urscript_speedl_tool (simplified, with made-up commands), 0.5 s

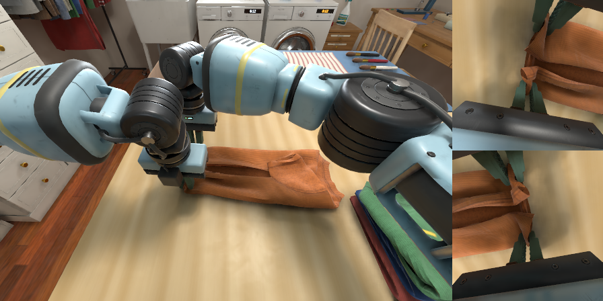R -79 355 329, -1 99 -10, -100 0 9, 9. L -90 355 220, 2 99 11, 100 -1 -10, 10. Base. Camera 1171, 0 74 67, 100 0 0

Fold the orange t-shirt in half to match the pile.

right: speedl(in_tool([0.001, -0.008, 0.000, 0.00, 0.00, 0.00]), a=5)
right: rq_move(243)
left: speedl(in_tool([-0.002, 0.008, 0.000, -0.01, 0.01, 0.00]), a=5)
left: rq_move(240)
set_base([0.000, 0.000, 0.000])
